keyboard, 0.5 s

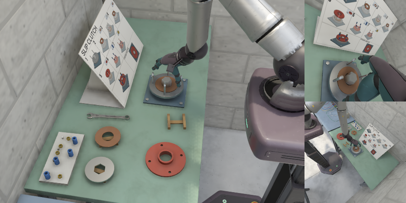R 65 909 987, 4 100 5, -71 -1 70, 96, tips 16 -5 125, 23 125 114, 4 124 122, -9 33 67, -20 33 62. Base. Camera 1875, 0 73 69, 100 0 0

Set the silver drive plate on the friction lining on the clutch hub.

> a70 r6 s112 i9 q8 j18 index 1 2 -1
